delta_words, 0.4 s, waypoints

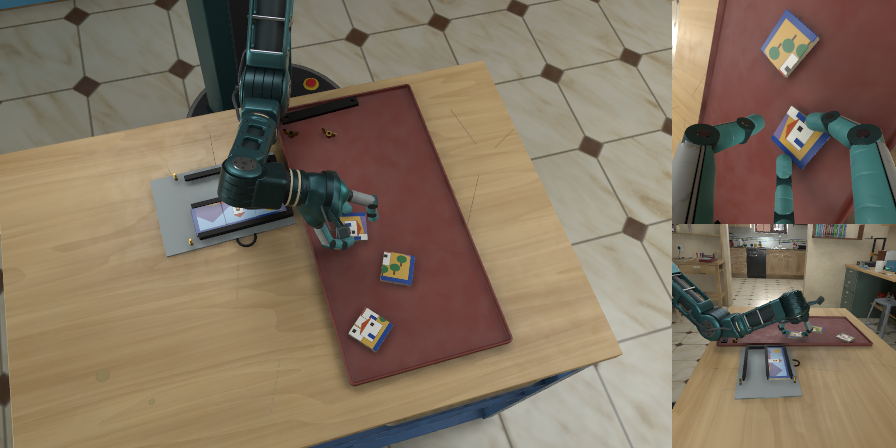R 87 992 478, 58 82 3, -82 58 -4, 53, tips 0 -33 153, 31 18 153, -31 18 153. Base. Camera 1028, 5 90 43, 100 -5 0

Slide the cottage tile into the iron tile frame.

R down 2 close 42t500517493i476486489m524486489 B500500500
